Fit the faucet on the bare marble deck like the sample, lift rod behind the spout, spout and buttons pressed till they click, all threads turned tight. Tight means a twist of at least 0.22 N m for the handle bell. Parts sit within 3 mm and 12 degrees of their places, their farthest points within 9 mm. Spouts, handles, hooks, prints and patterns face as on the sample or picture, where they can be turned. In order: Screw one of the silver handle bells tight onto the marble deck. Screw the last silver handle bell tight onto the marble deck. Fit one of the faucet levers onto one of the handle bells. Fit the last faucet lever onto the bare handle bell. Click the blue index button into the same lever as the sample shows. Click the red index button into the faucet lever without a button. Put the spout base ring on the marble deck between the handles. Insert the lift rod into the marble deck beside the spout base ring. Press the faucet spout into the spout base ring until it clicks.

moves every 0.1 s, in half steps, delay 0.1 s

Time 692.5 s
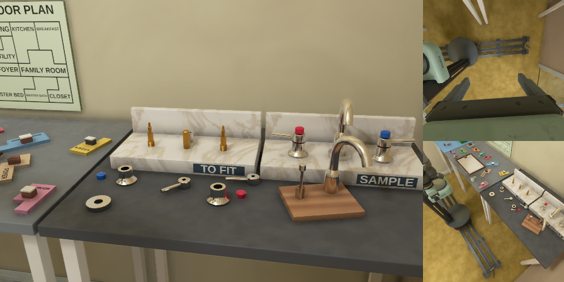C523 R418552331500600500598500480110e335474360

hold
B500498500
B500491500
B500482500
B500473500
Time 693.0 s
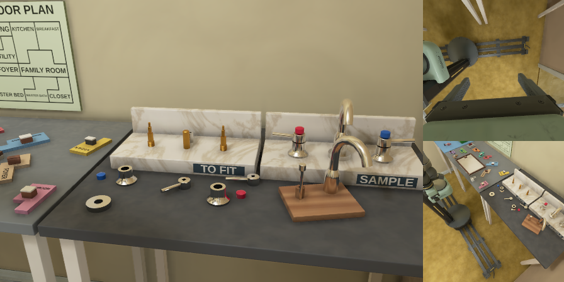C523 R420551331500600500598500480110e336474360

B501465500
B501458500
B500451500
B500445500
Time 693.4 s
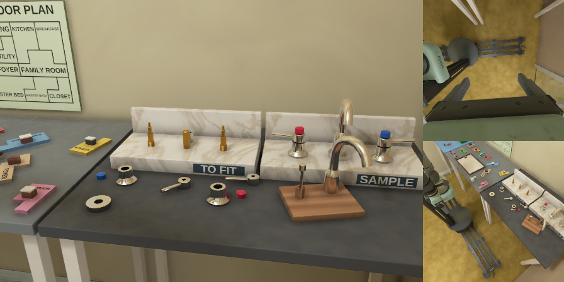C523 R436552328500600500598500480110e350474357

B501440500
B501436500
B501433500
B501431500
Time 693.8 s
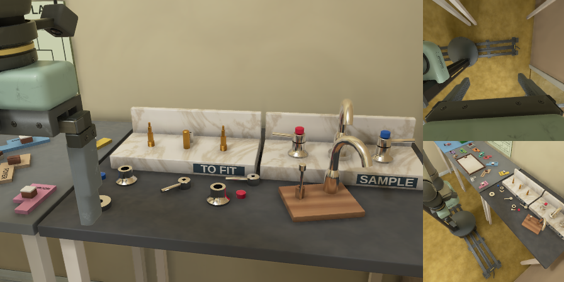C523 R463551322500600500598500480110e376474352

B500431500
B501432500
B501433500
B500435500
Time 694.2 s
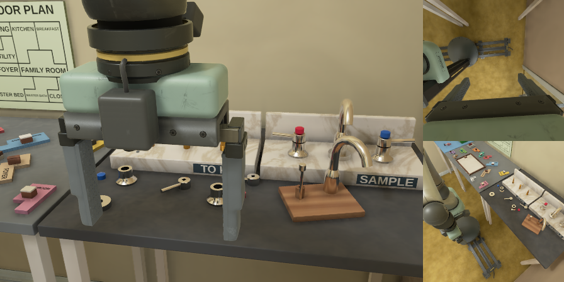C523 R493552317500600500598500480110e405474346

B501439500
B501445500
B500451500
B501457499
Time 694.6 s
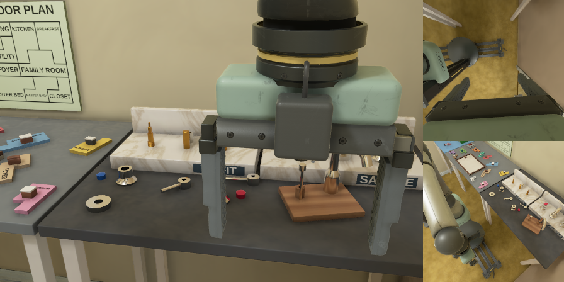C523 R518552312500600500598500480110e432474341

B501464499
B500472500
B500481501
B500490500
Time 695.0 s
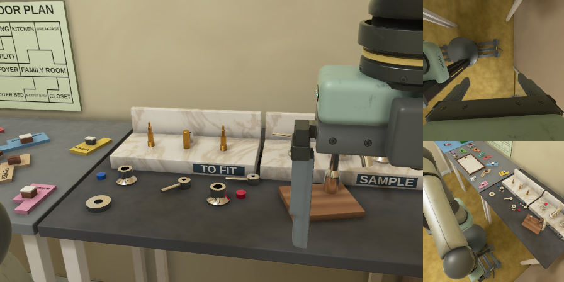C523 R533552308500600500598500480110e448474338

hold
hold
hold
hold
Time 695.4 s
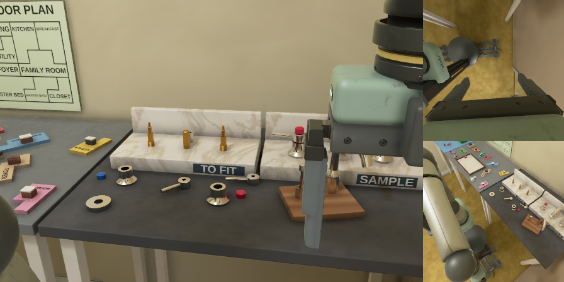C523 R534552308500600500598500480110e451474337

hold
R495506517500496500500
R491512538500490500500
R485520563500482500500
R481528581500476500500
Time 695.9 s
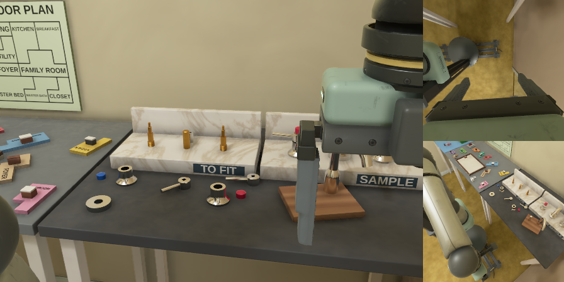C523 R533553312500600500599500483110e448473337

R477530591500474500500
R477532594500474500500
R477532594500472500500
R476532595500472500460
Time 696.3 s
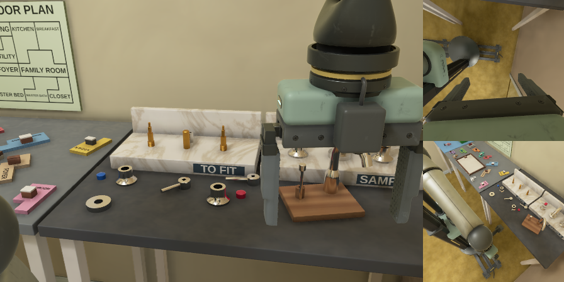C523 R528559331500600500600500502110e442472337

R476534595501474501460
R477534597501474501460
R477534597500472500471
R476534595501472499500
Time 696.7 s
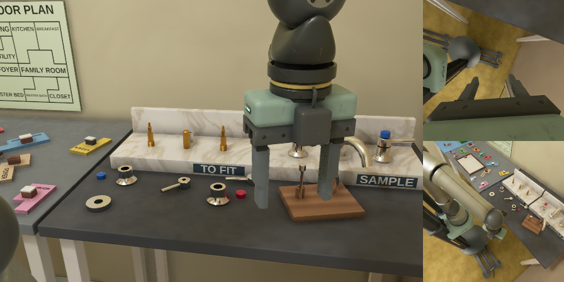C523 R523567352500600500597500523068e441472338

R477534594503472500500
R477536594501474501500
R477536594500474500500
R477536594500472500500
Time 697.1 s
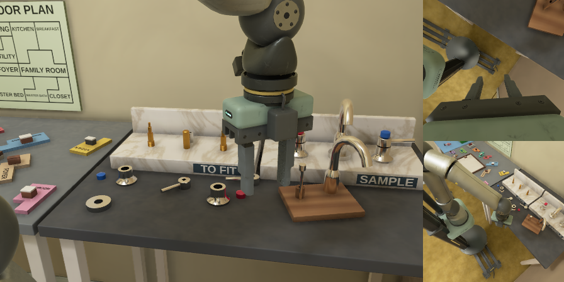C523 R518573370500600500592500540048e444473343

R477536594500472500500
R477536597501472499500
R477536594503472500500
R477538591501474501500
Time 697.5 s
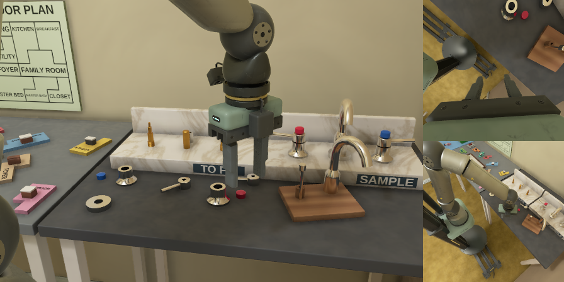C523 R512583394500600500579500561048e448475353

R477540594500474500500
R477540594500472500500
R477542591501472499500
R478544590501474499500
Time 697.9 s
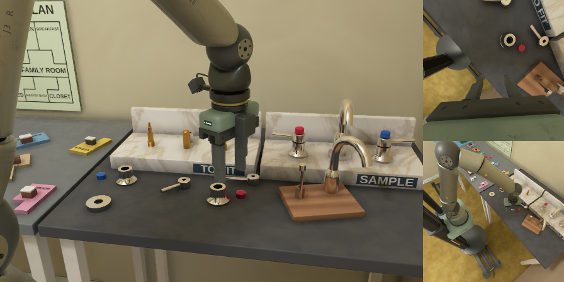C523 R506591414500600499565501576048e453479365

R480546585501474501500
R482548574501476501500
R489544550501484499500
R492534526501490499500
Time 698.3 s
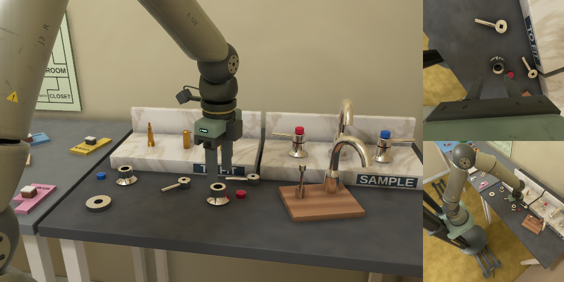C523 R502601433499600500549501587048e458486378

R497518509
hold
hold
hold
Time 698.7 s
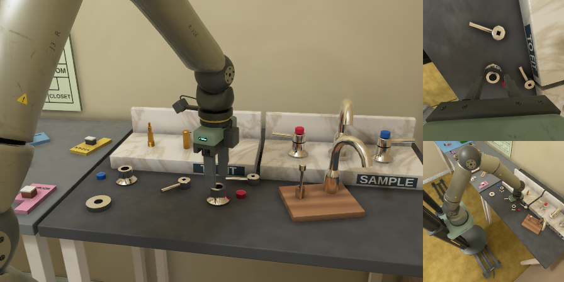C523 R501606436500600500545500589048e460488381

R501514499
R501530499
R501534499
R501530496
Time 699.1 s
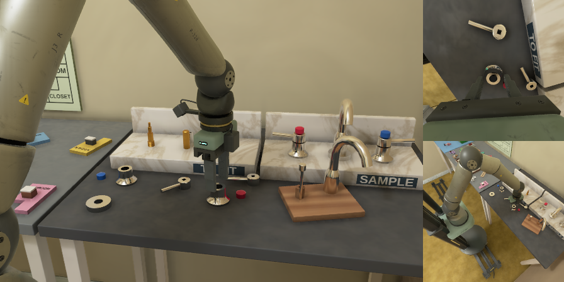C523 R501609436500600500545500589048e461489383

R500518497
hold
R500500500
R500500500500500500460
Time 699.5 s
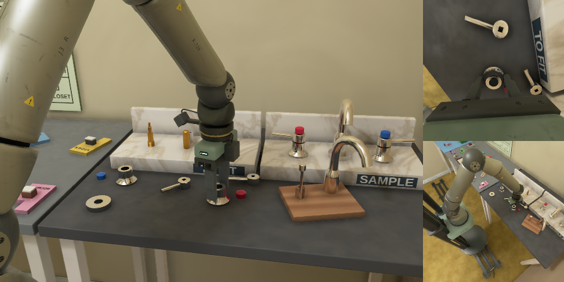C523 R501613435500600500545500589048e462491384

R500500500500500500460
R500500500500500500461
hold
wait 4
R501484501500496500500
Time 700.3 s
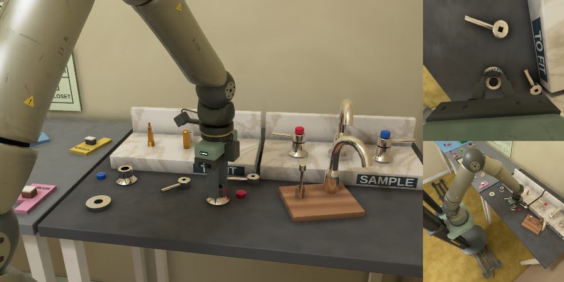C523 R501613435500600500545500589031e462491384

R500466506500492500500
R502450521500484500500
R504442540500474500500
R506442552499470501500
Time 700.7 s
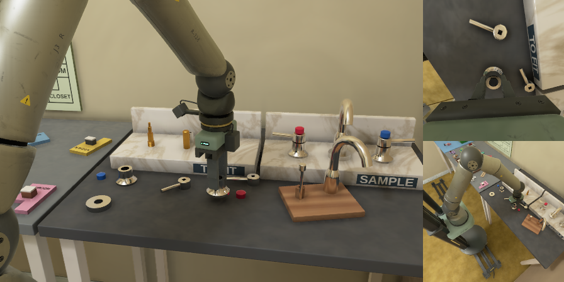C523 R501607437500600500539500592031e461489382

R507444559500468500500
R507450565500468500500
R507452568500468500500
R507456571500468500500
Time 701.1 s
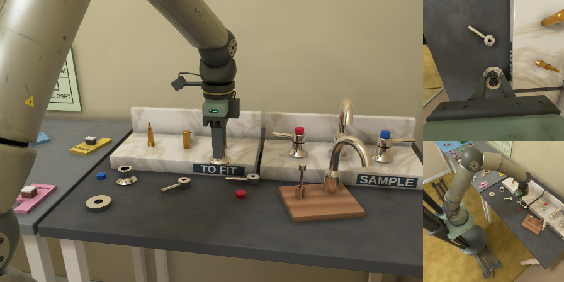C523 R503595450500600500516500599031e462490384

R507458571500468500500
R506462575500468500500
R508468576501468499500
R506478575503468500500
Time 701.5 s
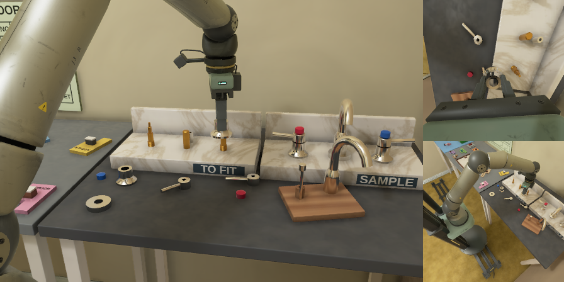C523 R504585466500600499491501600031e465496391

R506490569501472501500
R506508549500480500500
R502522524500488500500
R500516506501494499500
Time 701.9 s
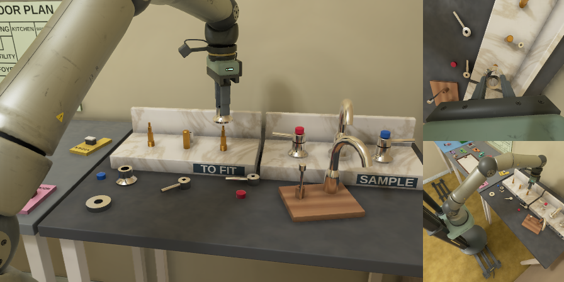C523 R505583480500600499471501596030e468506400

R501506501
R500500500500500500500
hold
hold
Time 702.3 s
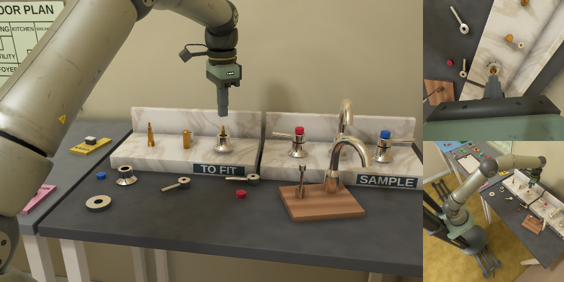C523 R505585481500600500468500595000e469507401

hold
R500500500500500500540
R500502500500500500540
R500512500500500500531
R500526500
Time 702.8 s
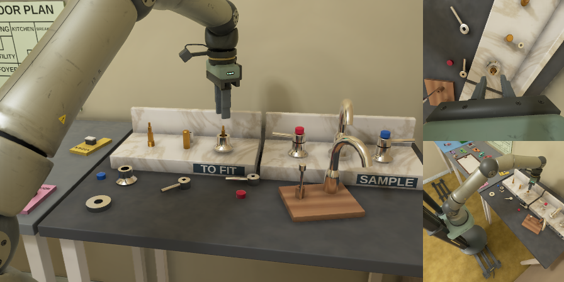C523 R505585481500600500469500595031e469507401

R500540500
R500548500
R500550500
R501548499
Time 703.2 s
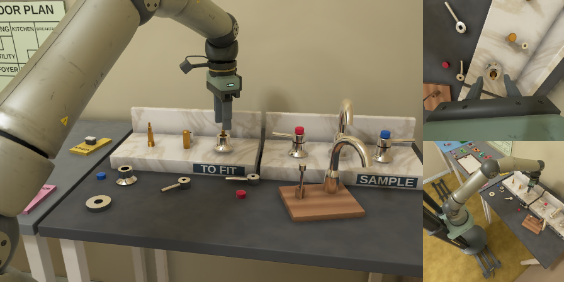C523 R505593481500600500469500595047e470510402

R501540499
R500528500
hold
R500504500
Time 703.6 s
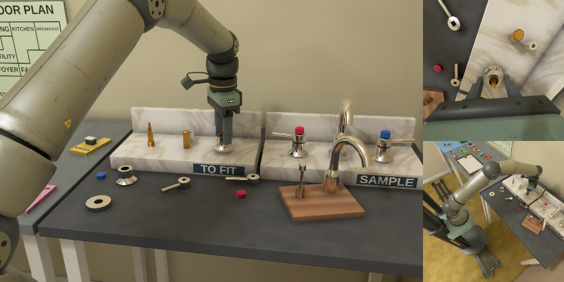C523 R505602481500600500469500595047e471512403

R500500500500500500460
R500500500500500500460
R500500500500500500469
hold
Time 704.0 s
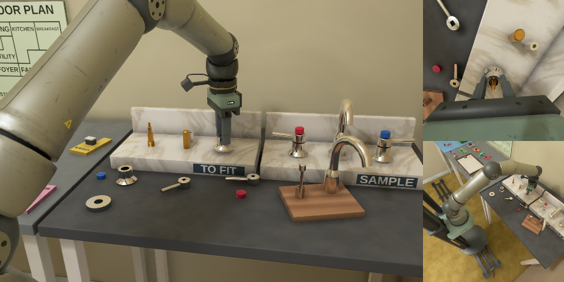C523 R505602481500600500469500595030e471512404

hold
R500502500
R500504500
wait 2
R500504500500528500500
R500504500500558500500
R500502500500582500500
R500502500500596500500
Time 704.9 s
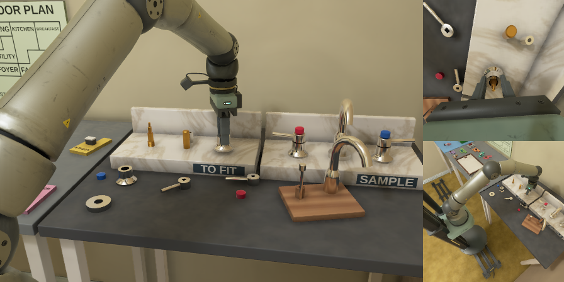C523 R505602481500600500482500598030e470512404

R500502500500602500500
R500502500500602500500
R500502500500602500500
R500502500500602500500
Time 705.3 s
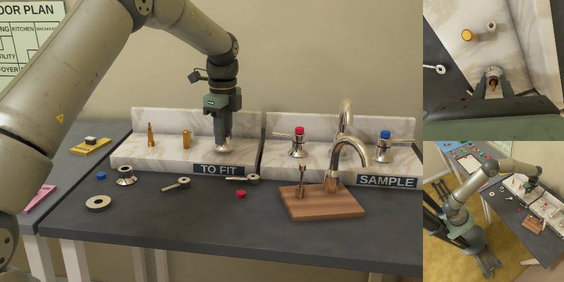C523 R505602481500600500551500586030e465512406

R500502500500602500500
R500502500500602500500e472504515
R500502500500602500500
R500502500500602500500
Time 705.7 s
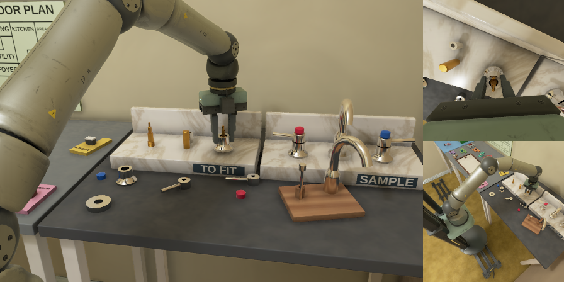C523 R505602481500600500599500516030e460513409

R500502500500602500500
R500502500500602500500
R500502500500602500500
R500502500500602500500
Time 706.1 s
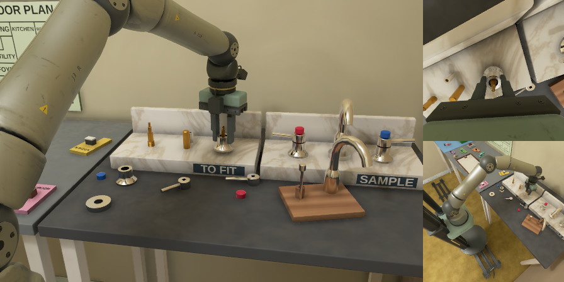C523 R505602481500600500582500442030e455514412

R500502500500602500500
R500502500500602500500
R500502500500602500500
R500502500500602500500e476516516
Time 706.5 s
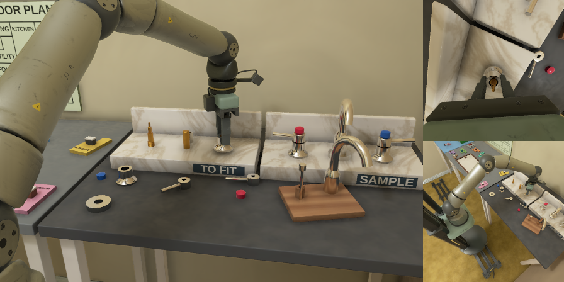C523 R505603481500600500518500402030e451516414

R500502500500602500500
R500502500500602500500
R500502500500602500500
R500502500500602500500
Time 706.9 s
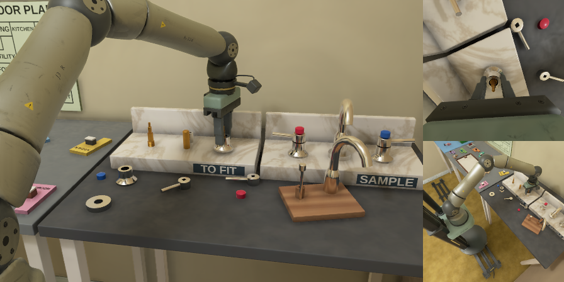C523 R505603481500600500444500417030e446519417

R500502500500602500500
R500502500500602500500
R500502500500602500500e482520513
R500502500500598500500
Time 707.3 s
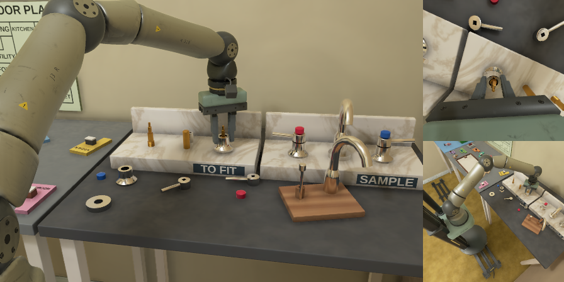C523 R505603481500600500402500480030e443522419

R500502500500578500500
R500502500500554500512
R500502500500528500500
hold
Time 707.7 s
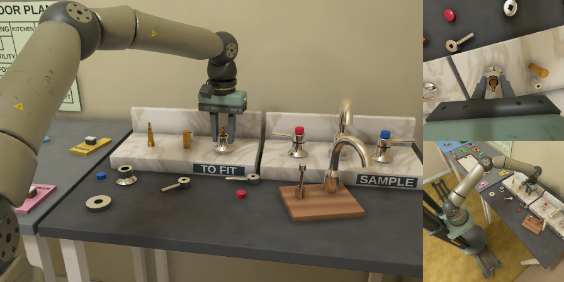C523 R505603481500600500408500538036e440525421

hold
R501498499500496500500
R500498500500470500500
R500500500500440500500
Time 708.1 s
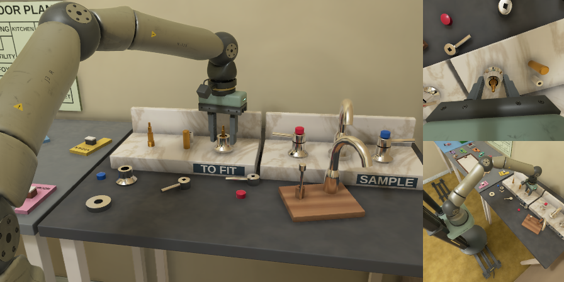C523 R505603481500600500409500541042e440525421

R500500500500416500500
R500500500500400500500e513486493
R500500500500394500500
R500500500500392500500
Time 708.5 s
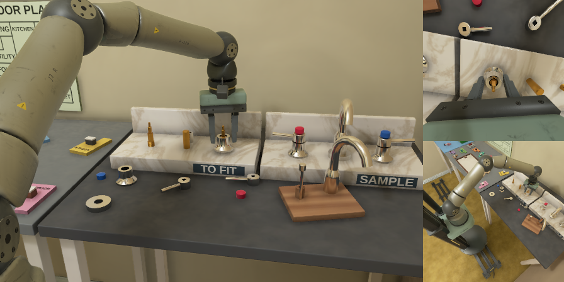C523 R505603481500600500400500493042e442522420

R500498500500392500500
R500500500500392500500
R500500500500392500500
R501500499500392500500e518490490
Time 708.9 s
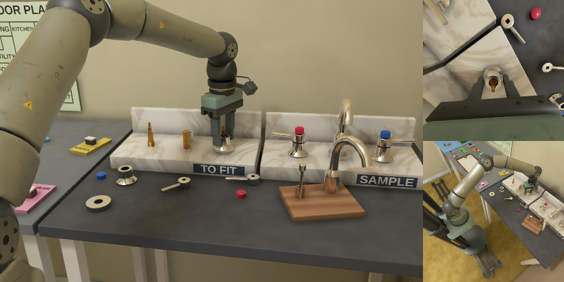C523 R505603481500600500437500422042e446518417

R500500500500392500500
R500500500500392500500
R500498500500392500500
R500500500499392501500
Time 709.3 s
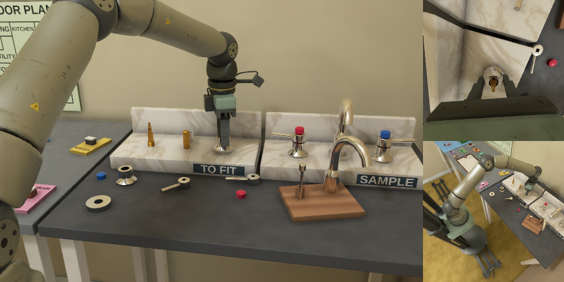C523 R505603481500600501524500403042e451516414

R500500500500392500500
R500500500500392500500
R500500500500392500500
R500500500500392500500e517496491
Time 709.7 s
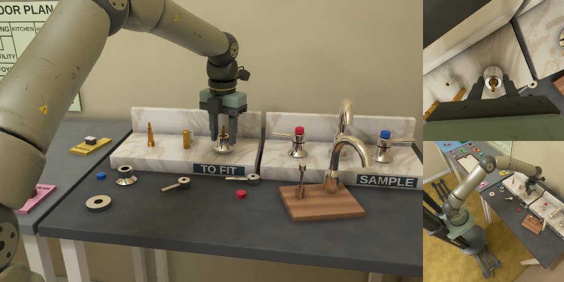C523 R505603481500600500587500452042e456514411

R500500500500392500500
R499500501500392500500
R501500499500392500500
R500500500500392500500
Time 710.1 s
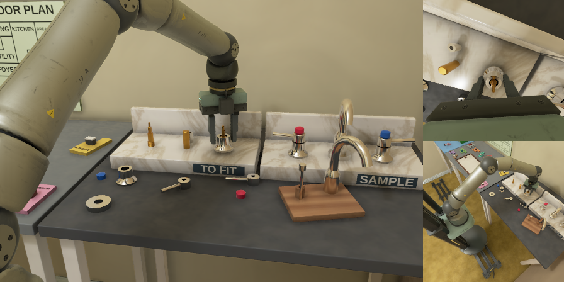C523 R505603481500600500595500531042e461513409

R499500501500392500500
R500500500500392500500
R500500500500392500500
R500500500500392500500
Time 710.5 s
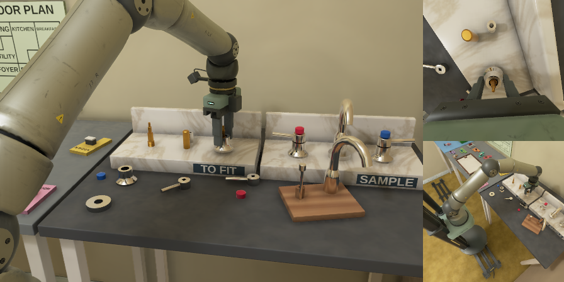C523 R505603481500600500551500586042e466512406

R500500500500392500500
R500502500500392500500
R500502500500392500500
R500500500500396500500
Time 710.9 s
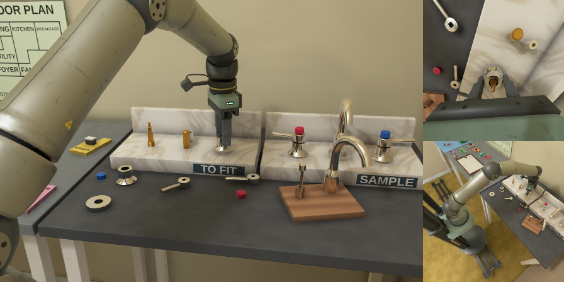C523 R505603481500600500462500592042e472513403

R501500499500418500500e513500493
R500500500501444501500
R499500501501470501500
hold
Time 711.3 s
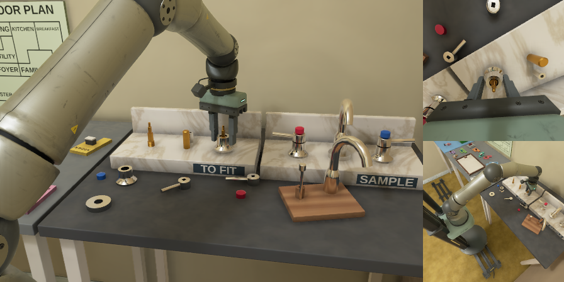C523 R505603481500600500415500553042e475513401

R500500500
R500498500500502500460
R500498500500500500460
R500500500500500500468
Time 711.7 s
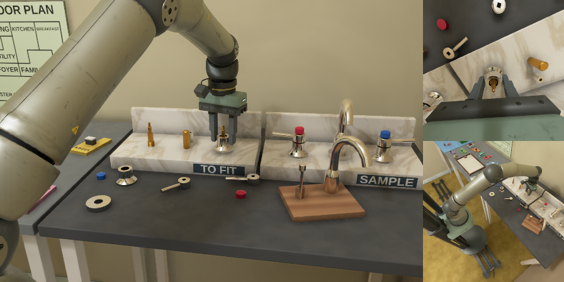C523 R505603481500600500413500549040e475513401

hold
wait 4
R500500500500530500500
R500500500500562500500
R500500500500586500500
